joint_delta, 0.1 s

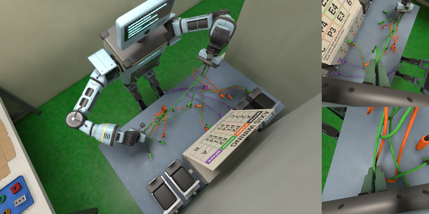R joints 96 69 -89 106 109 -72 -83, 406 -299 58, -20 43 -88, 91 41 0, 5. L joints 135 40 -79 95 118 -86 -15, 484 114 407, 10 -46 -88, -98 -21 0, 4. Torso joints 439. Base. Camera 807 -381 1198, -37 23 -90, 64 76 -7

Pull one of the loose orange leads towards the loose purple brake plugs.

R500500499500498499503496 L502500500498500497500496 B500500500
